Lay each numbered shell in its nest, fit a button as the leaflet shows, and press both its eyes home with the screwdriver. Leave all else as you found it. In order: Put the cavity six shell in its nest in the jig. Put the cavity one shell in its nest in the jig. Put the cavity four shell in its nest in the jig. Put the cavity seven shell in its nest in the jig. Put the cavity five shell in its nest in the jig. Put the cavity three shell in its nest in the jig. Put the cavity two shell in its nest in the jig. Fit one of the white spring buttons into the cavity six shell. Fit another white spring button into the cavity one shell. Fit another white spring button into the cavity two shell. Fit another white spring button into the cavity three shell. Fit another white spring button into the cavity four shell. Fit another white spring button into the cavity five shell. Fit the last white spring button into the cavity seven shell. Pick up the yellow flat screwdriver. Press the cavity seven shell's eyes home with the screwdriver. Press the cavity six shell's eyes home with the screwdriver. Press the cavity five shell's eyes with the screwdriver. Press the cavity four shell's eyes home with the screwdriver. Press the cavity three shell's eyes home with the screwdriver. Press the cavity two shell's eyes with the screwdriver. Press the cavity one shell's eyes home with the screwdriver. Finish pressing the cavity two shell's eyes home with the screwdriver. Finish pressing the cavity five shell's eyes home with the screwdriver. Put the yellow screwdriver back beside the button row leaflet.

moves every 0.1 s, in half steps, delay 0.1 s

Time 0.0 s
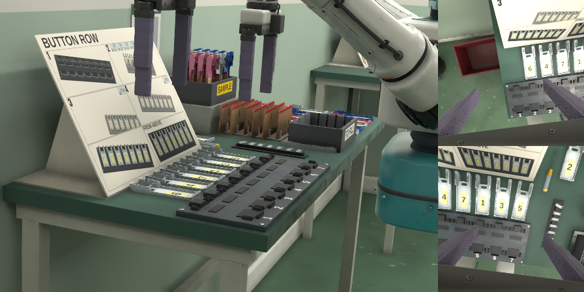C513 R523558622500600500536500593128e576502674 L481545542500600500535500594128e521490480

hold
R504500508 L501508504
R510500520 L501520511
R521498543 L504538520
R532498566 L504560531500500500460
R539498581 L503576539500500500460
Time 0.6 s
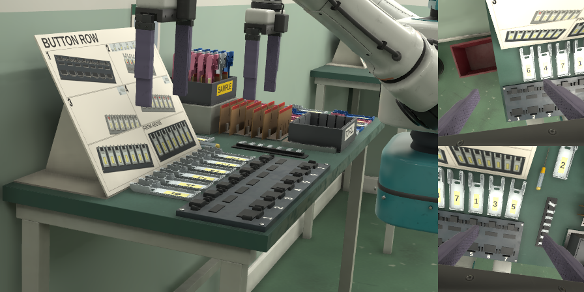C513 R527557631500600500536500593128e583504680 L481554546500600500535500594107e518493482

R541498588 L505582542500498500460e481516525
R543498589 L505582542500498500464
R545498590e570518535 L504582544
R542498587e569516528 L505580540
R538498581e560518523 L503574533
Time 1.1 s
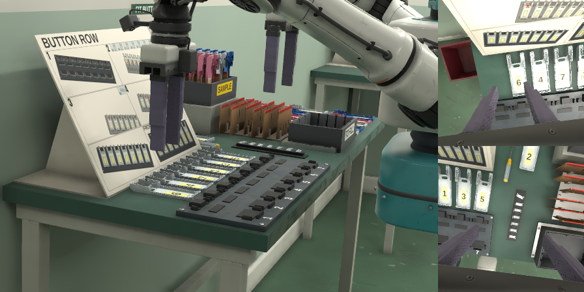C513 R539557656500600499535501593128e603510691 L482576558500600499534501594052e512499490

R529498563 L502556524
R520500541 L502536513
R512500521 L501520504
hold
hold
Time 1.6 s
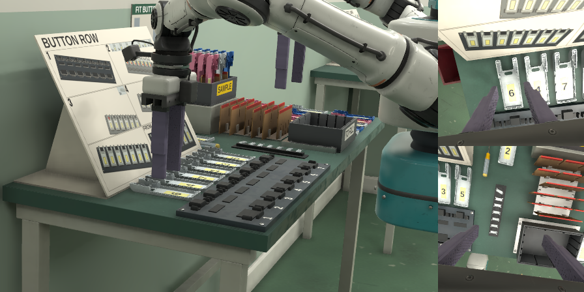C513 R544557666500600500536500593128e610513693 L483586562500600500534500594052e510502494

L500500500
L498506499
L499514497
L499524496
L499530496502498501500
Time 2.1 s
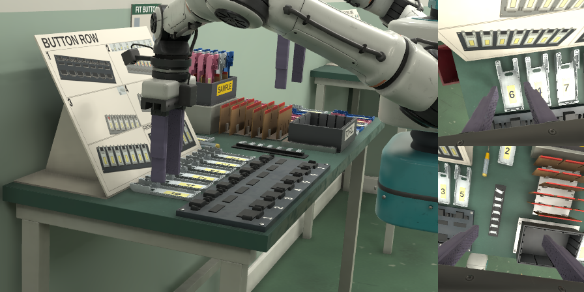C513 R544557666500600500536500593128e610513693 L483589561500600500534500594052e509503493

L499528497
L500522500
L502514501
L500508500
hold
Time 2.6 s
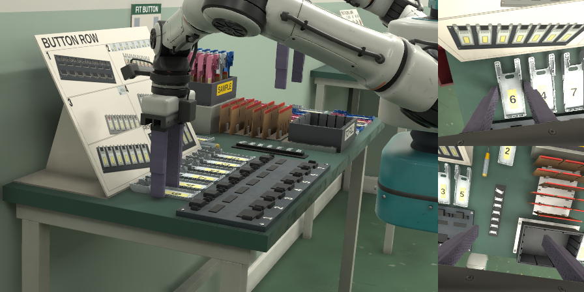C513 R544557666500600500536500593128e610512693 L482594561500600501533500594052e508506493

hold
L502500501500500500487
hold
hold
hold
hold
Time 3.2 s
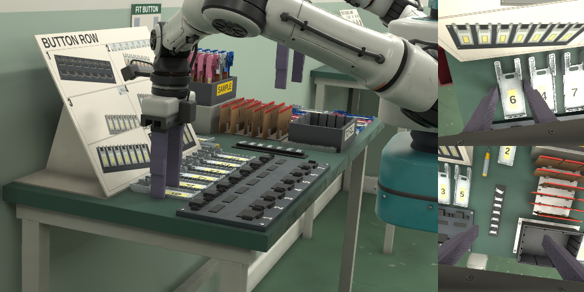C513 R544557666500600500536500593128e610512693 L483594561500600501533499594045e508506493

hold
hold
L500500500500500500493
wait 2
L500486500500500500504
L499470502
L506448506e511472504
L520434515
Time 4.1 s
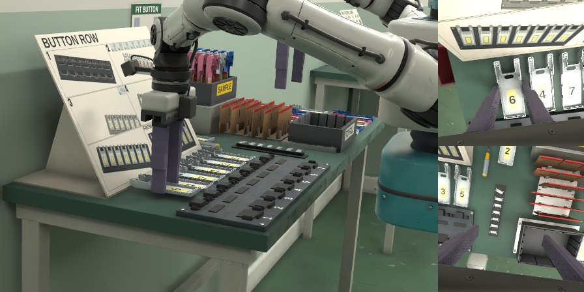C513 R544557665500600500536500593128e610513693 L483589561500600501533499594044e510503493

L544446537498502499500
L565468556
L576488569
L581496571e508478556
L583500571e511478561
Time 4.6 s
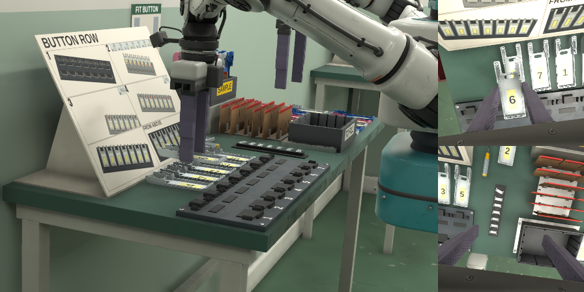C513 R544557666500600500536500593128e610513693 L498579574500600499534501594044e512496504

L583500571503502499500e512482563
L583500571
L581500571
L581500572
L579502572500502500500
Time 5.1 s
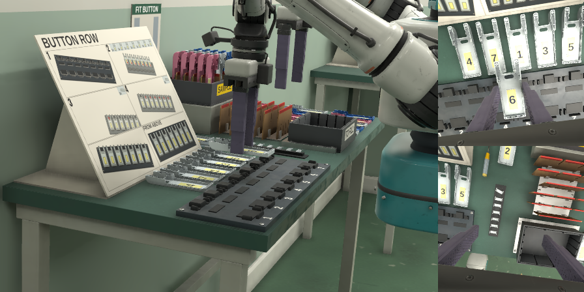C513 R544557666500600500536500593128e610513693 L521579594500600500535500594044e516492524

L573512564e528496571
L561524551
L534526531
L512524513
L502516501
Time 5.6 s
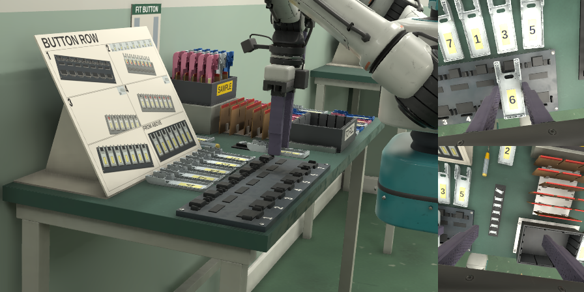C513 R544557666500600500536500593128e610513693 L536584607500600500536501593044e521493538

hold
hold
hold
L500506500
L500514500
L501520498
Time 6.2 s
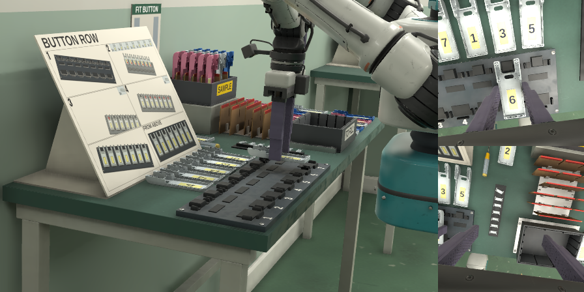C513 R544557666500600500536500593128e610513693 L536586607500600500536500593044e521494538

L499522497
L500518500502498501500
L500510500500498500510
L501504498500500500507
hold
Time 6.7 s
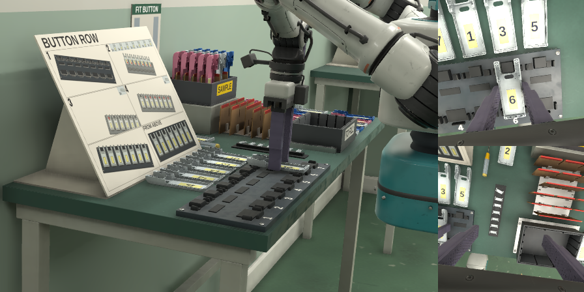C513 R544557666500600500536500593128e610513693 L536591607500600500535500594044e520496539

hold
hold
hold
hold
hold
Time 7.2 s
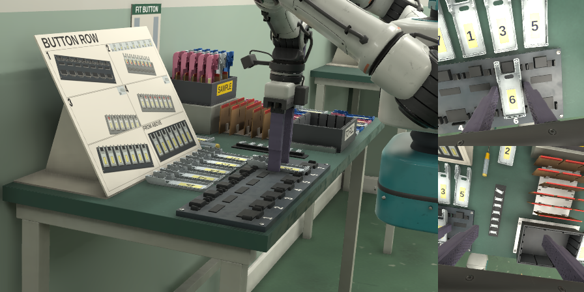C513 R544557666500600500536500593128e610513693 L536591607500600500535500594051e520496539

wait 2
L500488500
L496474501
L481460500
L461452497
L432468495500498500500e491498478
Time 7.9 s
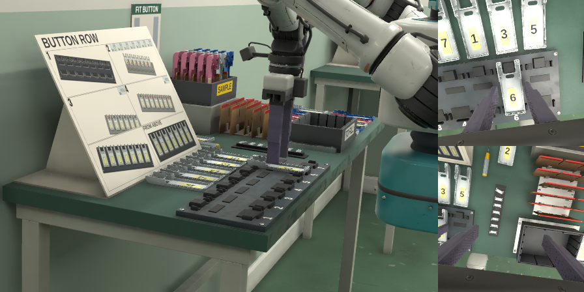C513 R544557666500600500536500593128e610513693 L533584607500600501535500594051e519494535

L409490494500496500500e484510480
L401500491e478522484
L401502491500496500500e479526486
L407508493e485526495
L419512495
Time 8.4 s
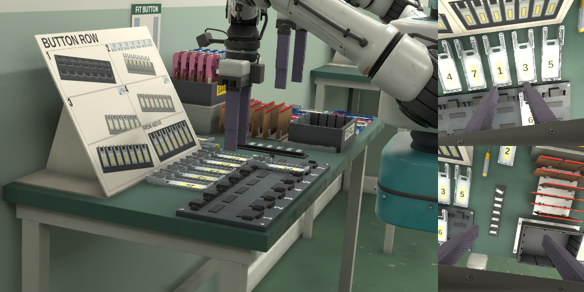C513 R544557666500600500536500593128e610513693 L508582605500600501532499595051e515499531

L451516496499498502500
L477518498
L494512500
hold
L500500500
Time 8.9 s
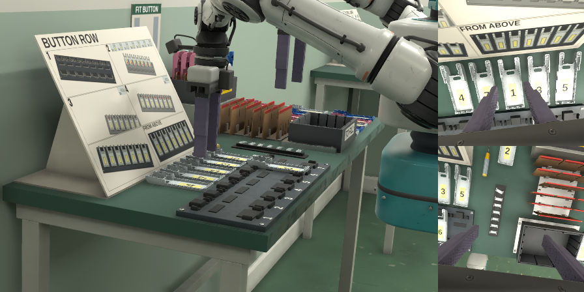C513 R544557666500600500536500593128e610513693 L499585604500600500531500595051e513503532

hold
hold
L501506503
L501514503
L500526500500502500500
L500532500
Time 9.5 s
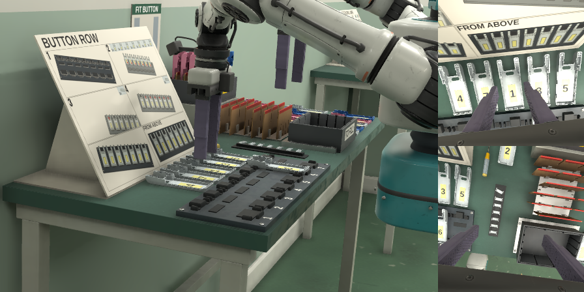C513 R544557666500600500536500593128e610513693 L499587604500600500532500595051e513504532

L499528502
L499520502
L500514500
L501510498
L500504500
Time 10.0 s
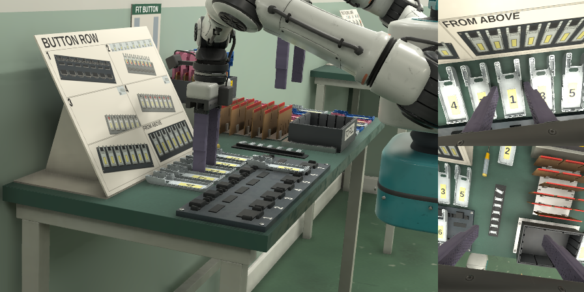C513 R544557666500600500536500593128e610513693 L499594604500600500532500595051e512507533

hold
L500500500500500500488
L500500500
hold
hold
hold
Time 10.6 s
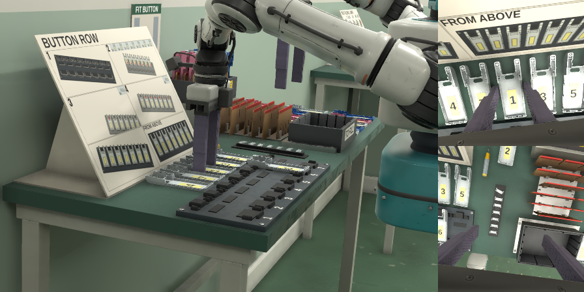C513 R544557666500600500536500593128e610513693 L499594604500600500532500595045e512507533

hold
L500500500500500500493
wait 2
L500486500500500500504
L501470498
L501448490
L504436476e508460471
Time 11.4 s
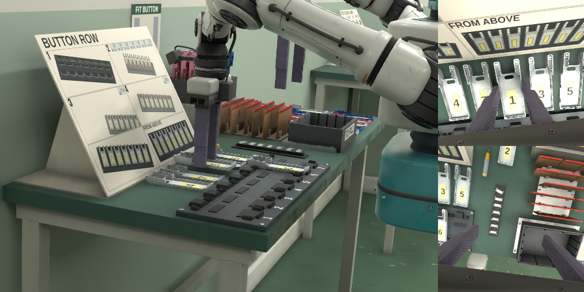C513 R544557666500600500536500593128e610513693 L499588604499600500532500595044e512504531

R500500500 L508446446e503458444
L511468415499502497500e495466416
L512486398
L514496393498502499500
L517502391498502499500
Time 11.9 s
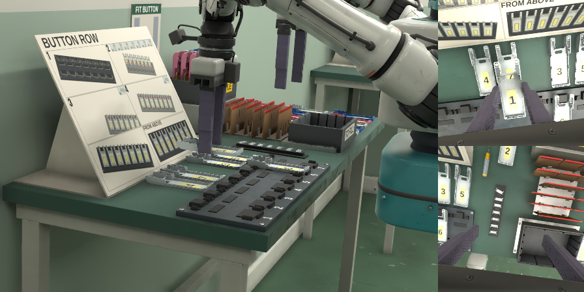C513 R544557666500600500536500593128e610513693 L502579581499600501533499594044e512495508

L515502391e511494396
L515502391e518498398
L514502393498502499500e523506398
L514502393e528514395
L514502393498502499500e534522397
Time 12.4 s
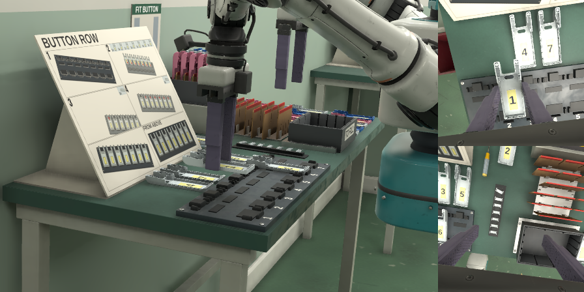C513 R544557666500600500536500593128e610513693 L506579552499600501535499594044e518496478

L513512403e533530410
L509524420e529534430
L506528451e514530460
L503524480498502499500e501520485
L501516496e494512498
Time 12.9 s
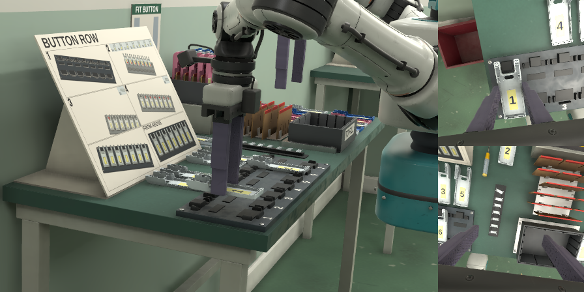C513 R544557666500600500536500593128e610513693 L508585535500600501536499593044e523504462

L500506500
hold
hold
L500506500
L500516500
L500522500500498500500
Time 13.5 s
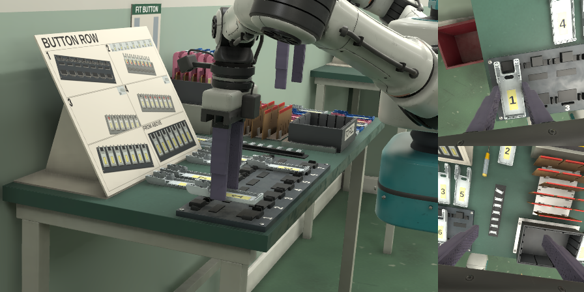C513 R544557666500600500536500593128e610513693 L508586535500600500536500593044e523505462

L500524500
L500518500
L500510500500500500510
L500504500500500500507
hold
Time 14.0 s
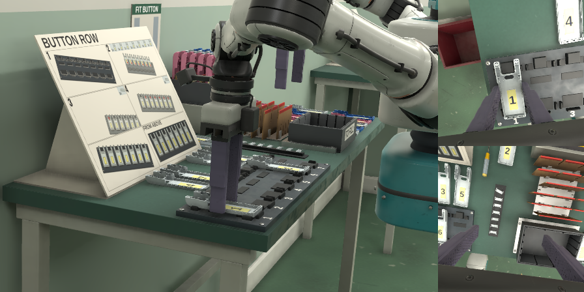C513 R544557666500600500536500593128e610513693 L508591535500600500535500594044e522507462

hold
hold
hold
L500488500
L499474502
L493458514
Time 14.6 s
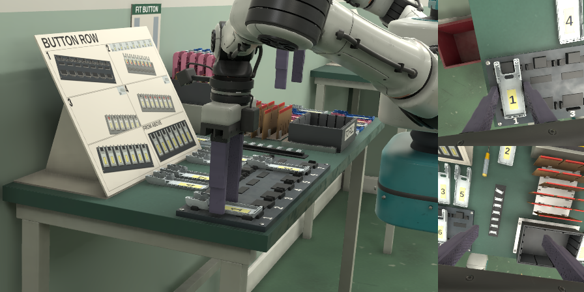C513 R544557666500600500536500593128e610513693 L508589535500600500535500594051e522506462

L485450531e494468530
L472464556e480464559
L460486577500498500500e465474581
L457500587e462484591
L457502589500498500500e467492590
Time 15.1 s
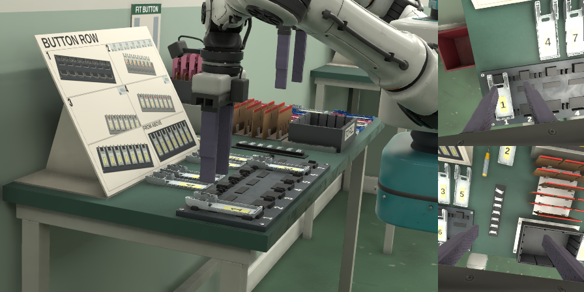C513 R544557666500600500536500593128e610512693 L501581549500600500534500594051e516499479

L457500589e473498590
L455502586502498501500e478502588
L460508579
L466516567501498503500
L479520541
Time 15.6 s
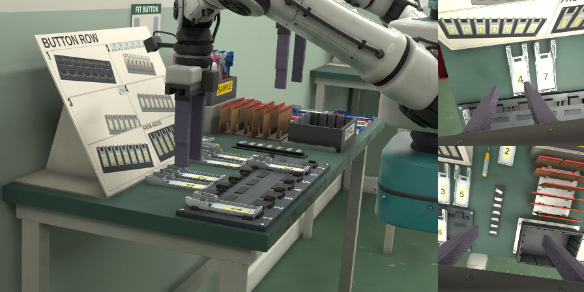C513 R544557666500600500536500593128e610513693 L490582572501600500533500594051e510500503

L490520518
L495512502
hold
hold
L500500500
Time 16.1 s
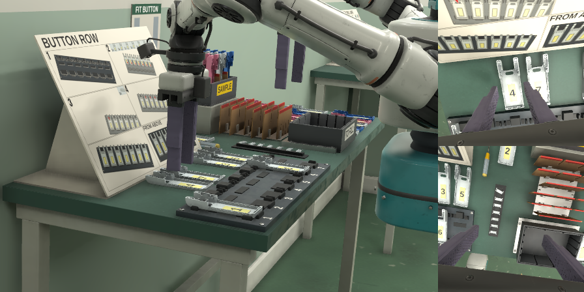C513 R544557666500600500536500593128e610513693 L488585575500600500533500595051e509502505

L500502500
L500508500
L500514500
L500524500
L500530500
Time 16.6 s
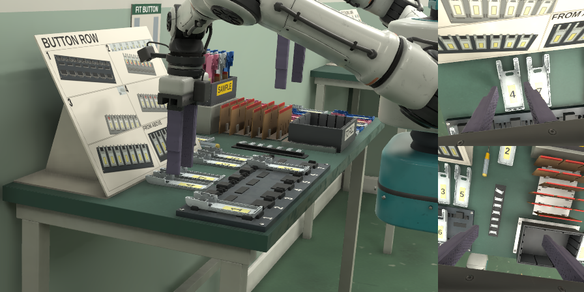C513 R544557666500600500536500593128e610513693 L488588575500600500533500595051e508503505

L500528500
L500522500
L500514500
L500508500
hold
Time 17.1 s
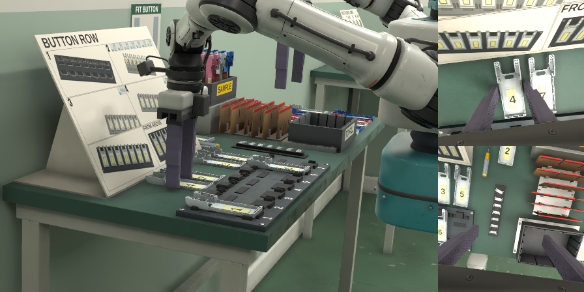C513 R544557666500600500536500593128e610513693 L488594576500600500533500595051e507506506

hold
L500500500500500500488
hold
hold
hold
hold
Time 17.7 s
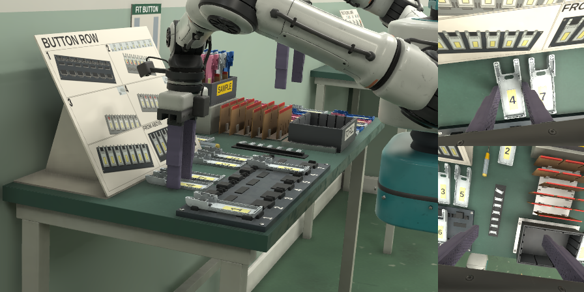C513 R544557666500600500536500593128e610513693 L488594575500600500533500595044e507506506

L500500500500500500493
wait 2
L500490500500500500504
L500474500
L506454500
L515438501e515466494
L539442503e517462493
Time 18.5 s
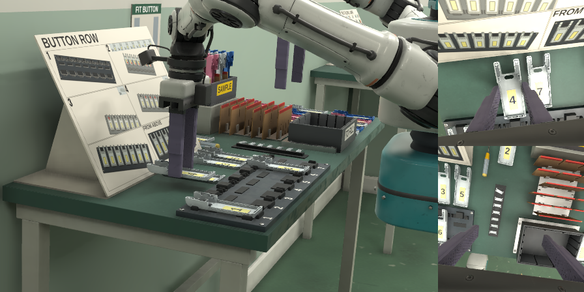C513 R544557666500600500536500593128e610513693 L489585576500600500533500595044e509501504

L564456505e517466493
L581476505501502498500e515472494
L591490506501504498500
L595500507
L593506507499502497500
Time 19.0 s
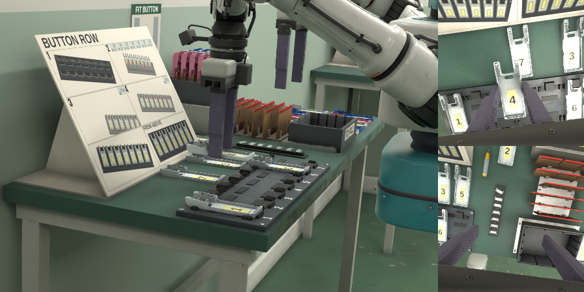C513 R544557666500600500536500593128e610513693 L511579577499600500534500594044e513493504

L578518506499502497500e509486518
L560530504
L535530502
L513524500
L502514501
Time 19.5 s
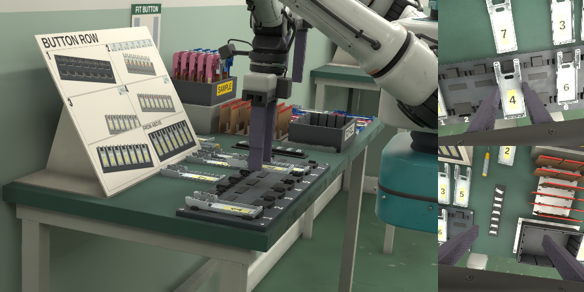C513 R544557666500600500536500593128e610513693 L525585578500600500535500594044e514492508

hold
hold
hold
L498506499500502500500
L498514499
L500520500
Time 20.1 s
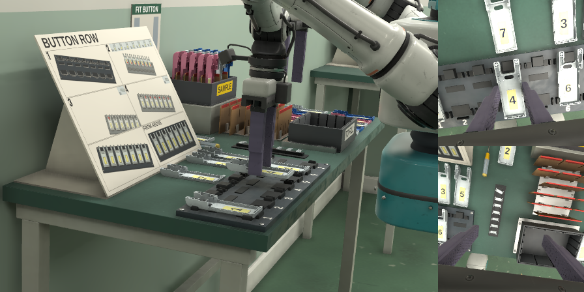C513 R544557666500600500536500593128e610513693 L525587578500600500536500593044e513493509

L500522500
L500518500
L500512500502500501510
L500504500502500501507
L500500500500500500500
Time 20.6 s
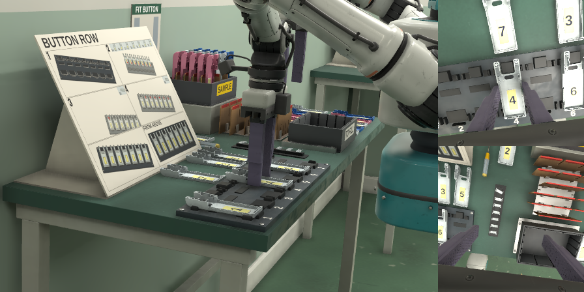C513 R544557666500600500536500593128e610513693 L525591578500600501536499593044e512495509

hold
hold
hold
hold
hold
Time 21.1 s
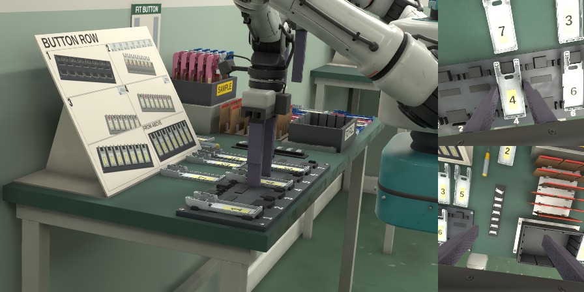C513 R544557666500600500536500593128e610513693 L525591578500600500536500593051e512495509

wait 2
R503500510 L500490500
R509500524 L497476501
R517500544 L485460506
R522500558 L469452510e508486494
R523500563 L444468521500498500500e502496507
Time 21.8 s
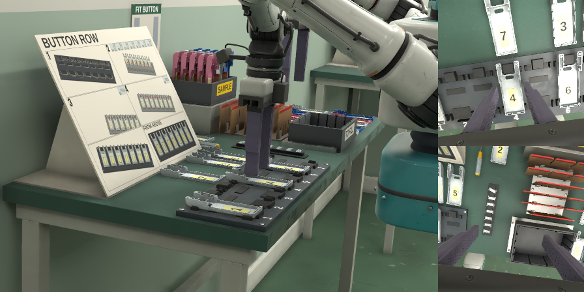C513 R547557674500600500536500593128e615515694 L521583579500600501536499593051e514493508

R522500558 L424490529
R517500544 L415502532500496500500
R510500525 L414502534
R504498512 L422506530499498502500
L432512525499498502500
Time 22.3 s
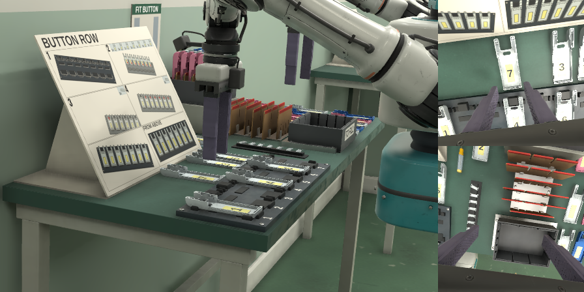C513 R551557684500600500536500593128e620517695 L500582588501600500533500594051e510499515

R500500500 L456516517
L480516508e500506513
L494512504
hold
hold
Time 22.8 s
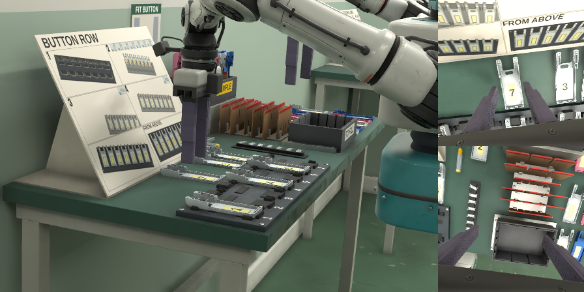C513 R551557684500600500536500593128e620518695 L494585590500600500533500594051e510502518

hold
L500506500
L500514500
L501524498
L500530500
L500528500
